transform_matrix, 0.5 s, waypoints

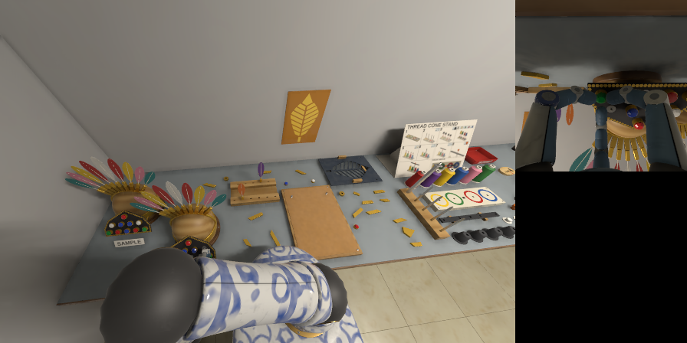R 230 305 901, 79 0 -61, 31 87 40, 17, tips 0 -16 132, 15 8 133, -14 9 133. Base. Camera 18 143 1609, 67 -7 -74, -11 -99 0
matrix: -0.531 0.307 0.789 0.230 0.502 0.865 0.001 0.305 -0.683 0.396 -0.614 0.901; gripper: 0.017; thumb: 0.000 -0.016 0.132; index: 0.015 0.008 0.133; middle: -0.014 0.009 0.133
base: 0.000 0.000 0.000

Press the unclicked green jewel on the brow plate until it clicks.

gripper: 0.005; thumb: 0.000 -0.011 0.130; index: 0.007 0.004 0.129; middle: -0.007 0.004 0.130
base: 0.000 0.000 -0.001
